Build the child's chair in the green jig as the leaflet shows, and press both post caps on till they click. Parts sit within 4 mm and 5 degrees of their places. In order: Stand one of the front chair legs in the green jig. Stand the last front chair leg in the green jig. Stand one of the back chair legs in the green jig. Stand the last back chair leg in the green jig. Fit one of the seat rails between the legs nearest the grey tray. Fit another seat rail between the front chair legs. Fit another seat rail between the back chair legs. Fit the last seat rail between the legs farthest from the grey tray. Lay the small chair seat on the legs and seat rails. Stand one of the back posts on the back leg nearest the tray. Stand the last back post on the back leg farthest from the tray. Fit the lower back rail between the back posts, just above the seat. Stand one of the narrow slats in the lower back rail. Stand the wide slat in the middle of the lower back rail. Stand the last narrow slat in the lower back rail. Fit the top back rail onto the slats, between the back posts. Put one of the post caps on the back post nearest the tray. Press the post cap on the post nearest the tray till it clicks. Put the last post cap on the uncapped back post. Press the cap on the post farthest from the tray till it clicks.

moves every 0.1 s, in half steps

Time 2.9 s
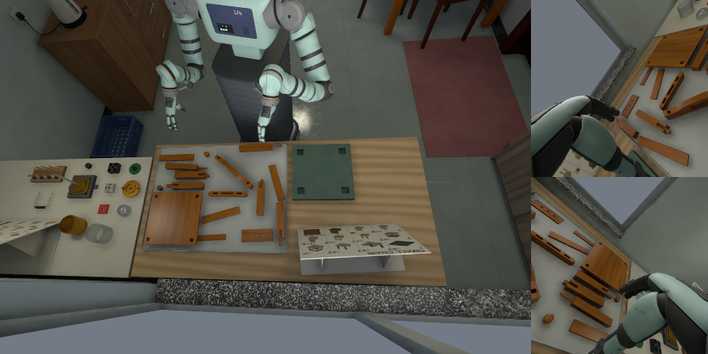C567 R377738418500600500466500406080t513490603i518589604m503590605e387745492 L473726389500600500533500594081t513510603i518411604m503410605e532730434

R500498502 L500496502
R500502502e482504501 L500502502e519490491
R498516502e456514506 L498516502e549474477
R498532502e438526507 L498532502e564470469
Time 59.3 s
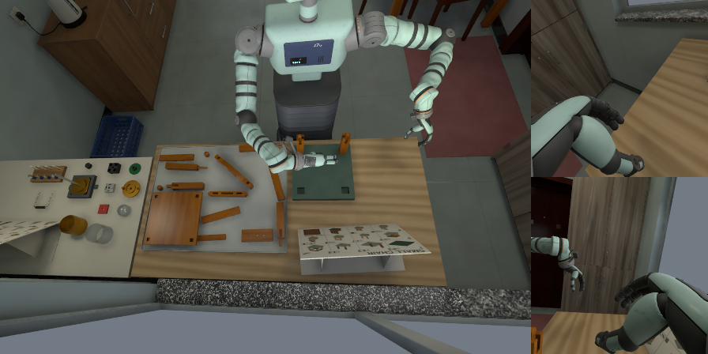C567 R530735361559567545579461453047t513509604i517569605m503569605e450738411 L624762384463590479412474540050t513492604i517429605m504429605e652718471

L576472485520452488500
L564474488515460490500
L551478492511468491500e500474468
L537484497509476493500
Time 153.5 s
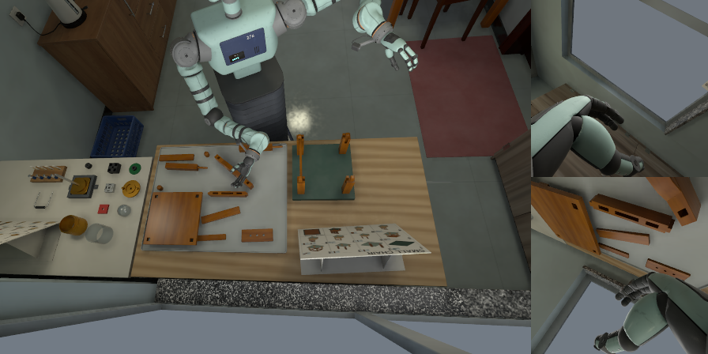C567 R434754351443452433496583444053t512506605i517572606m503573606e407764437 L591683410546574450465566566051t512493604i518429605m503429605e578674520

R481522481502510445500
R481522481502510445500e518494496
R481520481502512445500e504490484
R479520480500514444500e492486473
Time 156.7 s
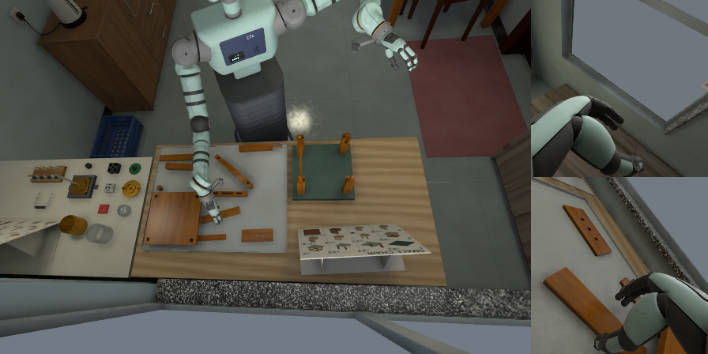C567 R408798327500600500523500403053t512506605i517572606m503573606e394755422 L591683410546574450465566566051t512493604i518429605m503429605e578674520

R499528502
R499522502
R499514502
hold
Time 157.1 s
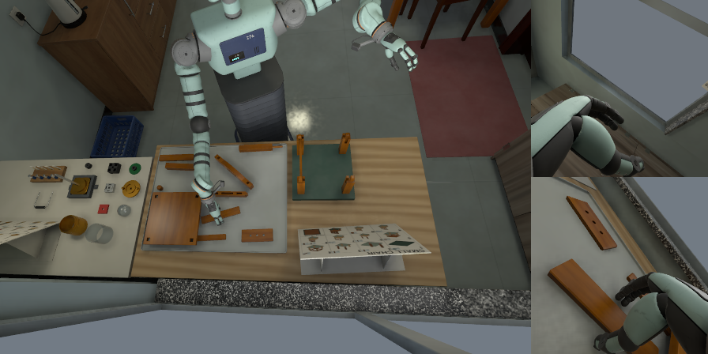C567 R408803327500600500523500403053t512506605i517572606m503572605e394755421 L590683410546574450465566566051t512493604i518429605m503429605e578674520

R498500504
L497496501
hold
Rt500503500i500498500m500497500
Rt500505500i500496500m500495500
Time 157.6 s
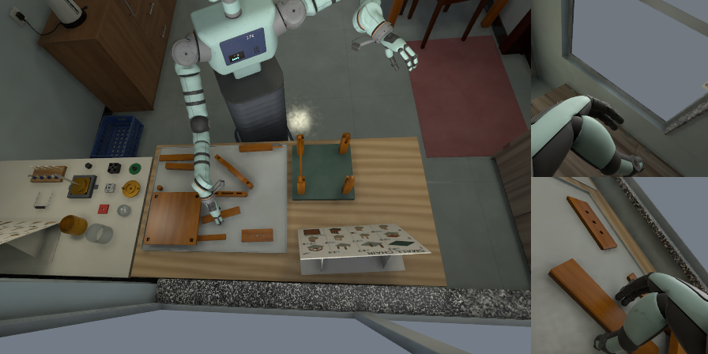C567 R408803327500600499523500403053t512506605i517572606m503573605e394755422 L591683410546574450465566566051t512493604i518429605m503429605e578674520

hold
Rt500505500i500496500m500495500
Rt500505500i500496500m500495500
Ri500495500m500495500
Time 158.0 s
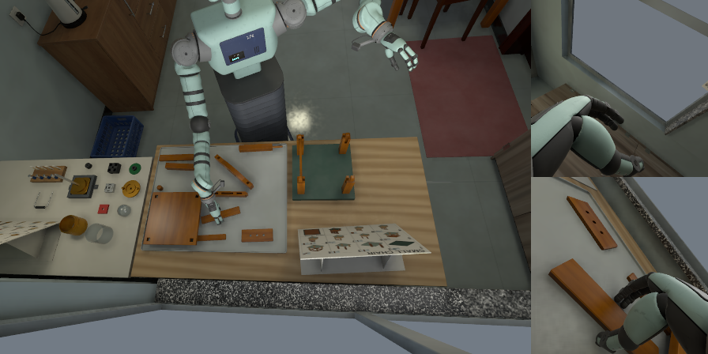C567 R408803327500600500523500403044t512510605i517568606m503568605e394755422 L591683410546574450465566566051t512493604i518429605m503429605e578674520

Rt500504500i500495500m500495500
Rt500504500i500495500m500495500
Rt500504500i500494500m500495500
Rt500505500i500494500m500495500
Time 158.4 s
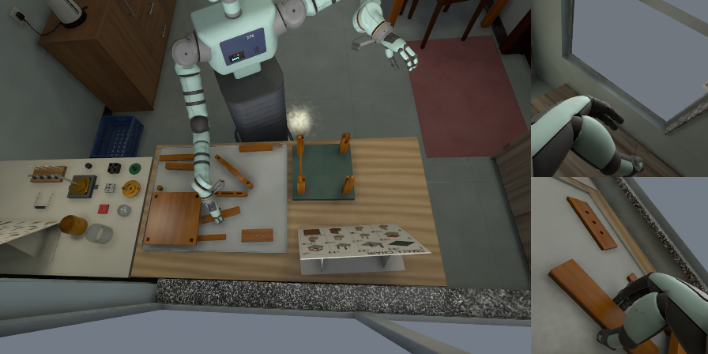C567 R408803327500600500523500403036t512513605i517563606m503562605e394755422 L591683410546574450465566566051t512493604i518429605m503429605e578674520

Ri500494500m500495500
Rt501500500i500493500m500499500
Rt500501500i500498500m500499500
Rt501507499i500496499m500498499
Rt501513498i500493498m500496499
Rt501515497i500491497m500495498
hold
Ri500491498m500494499
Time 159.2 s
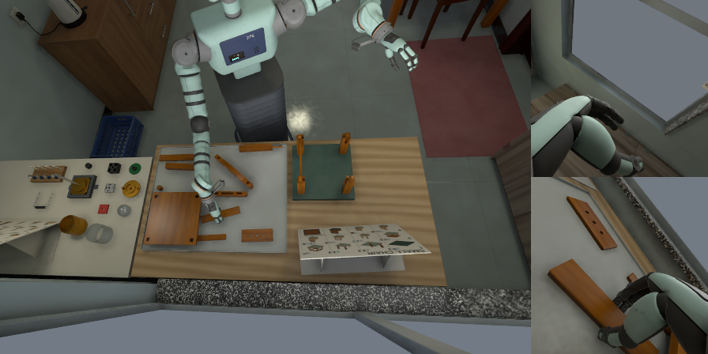C567 R408803327500600500523500403030t513515604i518558605m503559605e394755422 L591683410546574450465566566051t512493604i518429605m503429605e578674520

Rm500495499
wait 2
R505496498
R513494498
R515494497
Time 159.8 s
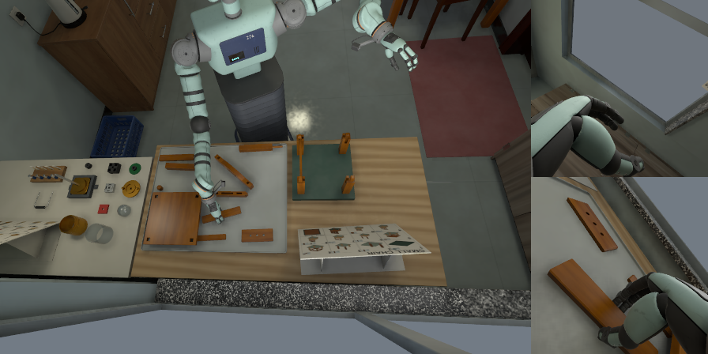C567 R409803326500600500523500403030t513515604i518558606m503559606e394755421 L590683410546574450465566566051t512493604i518429605m503429605e578674520

R513494496
R507494499
hold
hold
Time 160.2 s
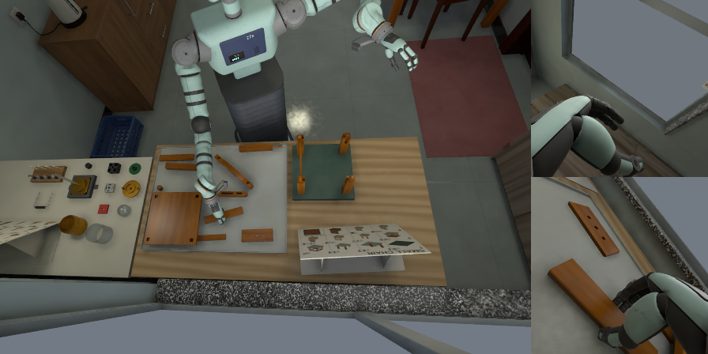C567 R412803326500600500523500403030t513515604i518558606m503559606e396754420 L590683410546574450465566566051t512493604i518429605m503429605e578674520

R497498501
hold
R499494502
R499478502
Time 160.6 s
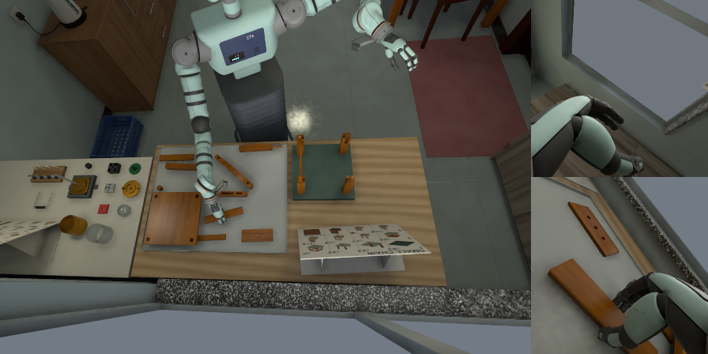C567 R412802326500600500523500403030t513515604i518558606m503559606e396754420 L590683410546574450465566566051t512493604i518429605m503429605e578674520

R499460502
R503436506500494504500
R510418512500486513500
R521420520498474526500
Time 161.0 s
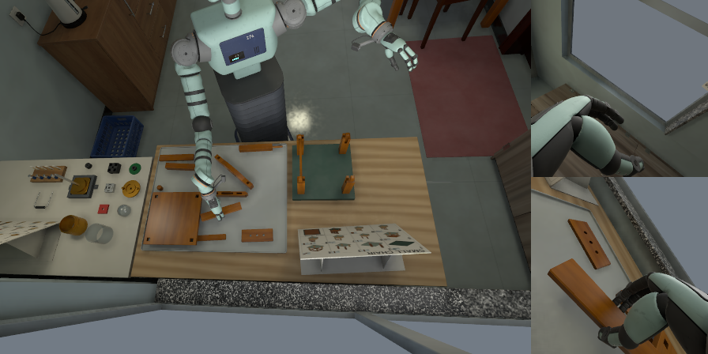C567 R413790327495600499528500404030t513515604i518558606m503559606e397754421 L590683410546574450465566566051t512493604i518429605m503429605e578674520

R533430527497464537500e505496496
R536438530497460541500e497494494
R535444532498458542500e501494494
R534446534498458542500
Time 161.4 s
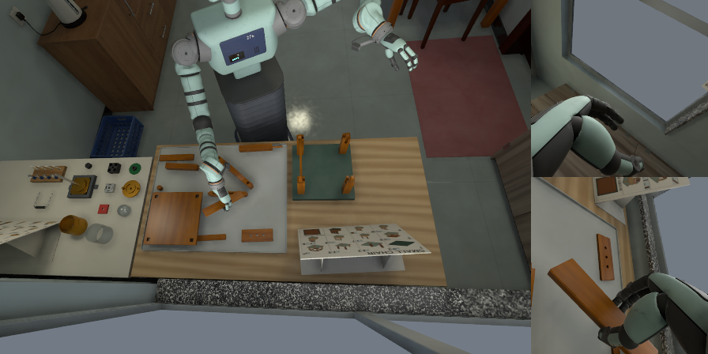C567 R421774333464593489556512418030t513515604i518558606m503559606e397754420 L591683410546574450465566566051t512493604i518429605m503429605e578674520

R534446534498458542500
R534446534498458542500
R534446534497460541500t499514498
R534446534497460541500
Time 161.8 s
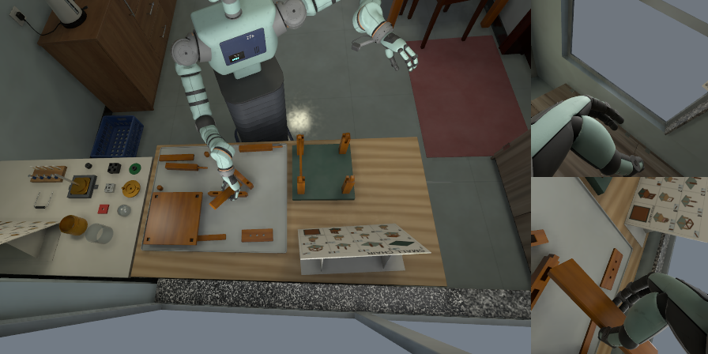C567 R428762340443577471572530438030t512515604i518558606m503559606e400753420 L591683410546574450465566566051t512493604i518429605m503429605e578674520

R532448533498458542500
R532448533498458542500e505486487
R532448535497458541500e498482483
R530448534497460541500e505486487
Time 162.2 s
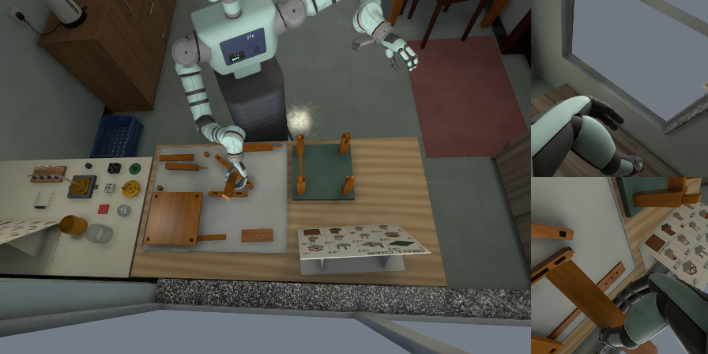C567 R435751346434556449575553460030t511515605i518558606m503559606e402751418 L591683410546574450465566566051t512493604i518429605m503429605e578674520

R528448533496460543500t502514497m501494498
R528448533497460541500
R526452532497462539500
R522458527498468535500
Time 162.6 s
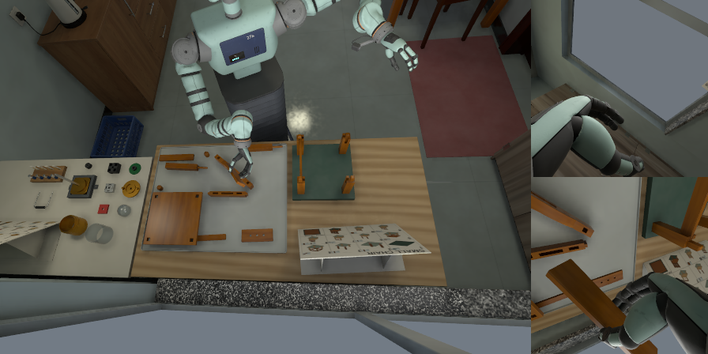C567 R441740352439534429565573480030t512515604i518558606m504559606e405749416 L591683410546574450465566566051t512493604i518429605m503429605e578674520

R516466522499474527500
R510474515499482520500
R506482510498488512500
R502490505499494506500
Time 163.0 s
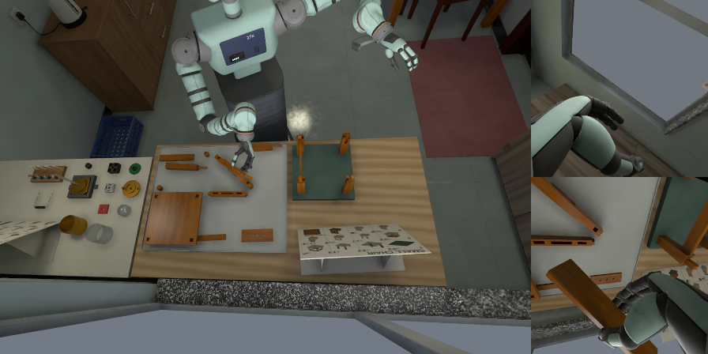C567 R444735355444526421557581487030t512515604i518558606m504559606e408748416 L591683410546574450465566566051t512493604i518429605m503429605e578674520

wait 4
R496496503
hold
R496498503
hold
hold
hold
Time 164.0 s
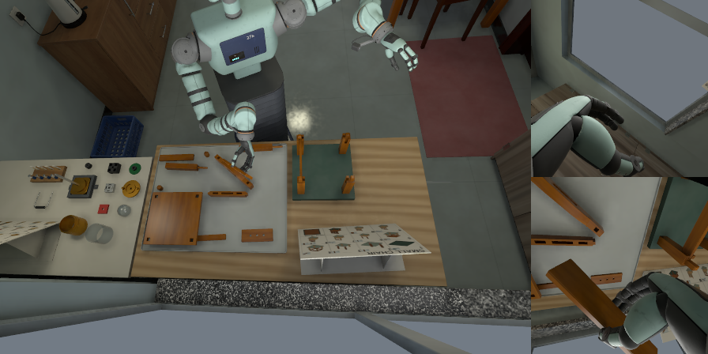C567 R444735355444525421556582487030t512515604i518558606m504559606e408748416 L591683410546574450465566566051t512493604i518429605m503429605e578674520

Rt502514498 B499506500
B498516500
B497527500
B496537500
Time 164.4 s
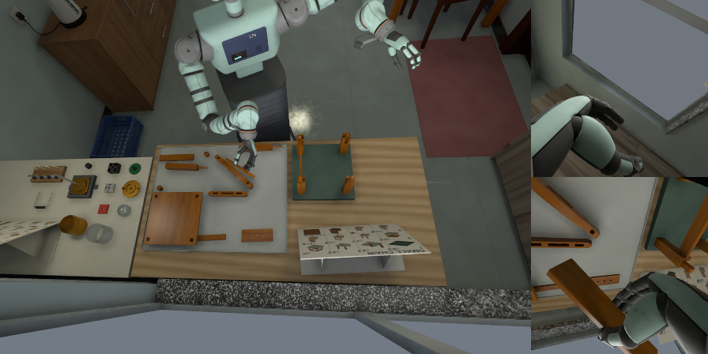C567 R447735356444526421557581487030t513515605i518558606m504558605e414748419 L593682411546574450465566566051t512493604i518429605m503429605e584674523

B495546499
B495553499
B494558500
B493562500
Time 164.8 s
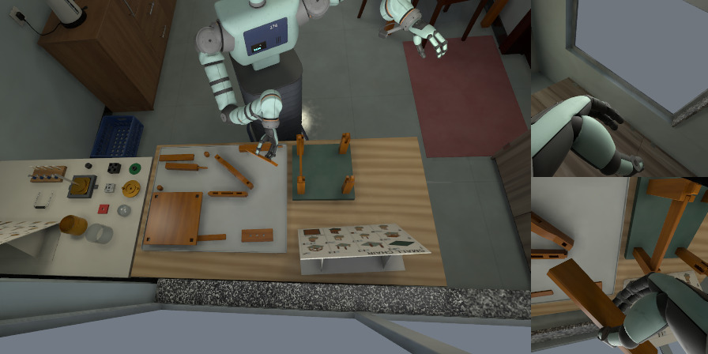C567 R471735367444526421556582487030t513515605i518558606m504558605e435748428 L617683422546574450465566566051t512493604i518429605m503429605e605674532

B493564499
B493564499
B494562500
B494558500
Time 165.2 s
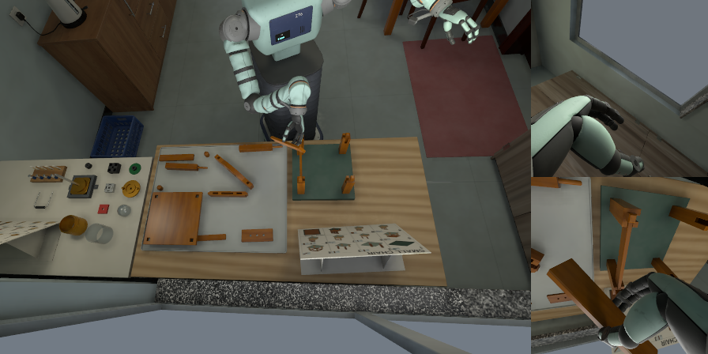C567 R497734379444525421556582486030t513515605i518558606m504558605e460748440 L644683433545574450465566566051t512493604i518429605m503429605e631674543

B494551500
B495543500
B497534499
B498523499
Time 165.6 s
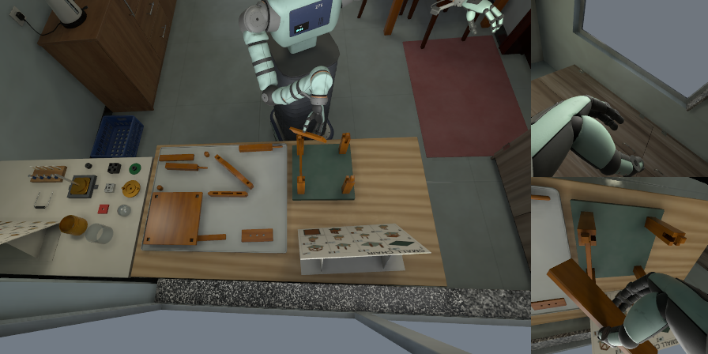C567 R515734387444525421556582486030t513515605i518558606m504558605e478748448 L662683441545574450465566566051t512493604i518429605m503429605e649674551

B498513500
hold
hold
hold
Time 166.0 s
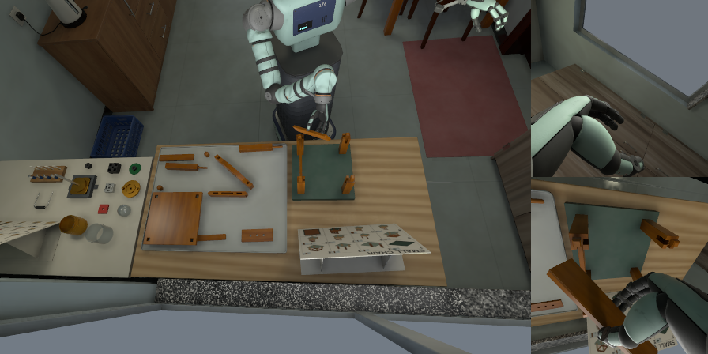C567 R517735388444526421556581486030t513515605i518558606m504558605e481748449 L664683442545574450466566566051t512493604i518429605m503429605e652674552

hold
hold
hold
hold
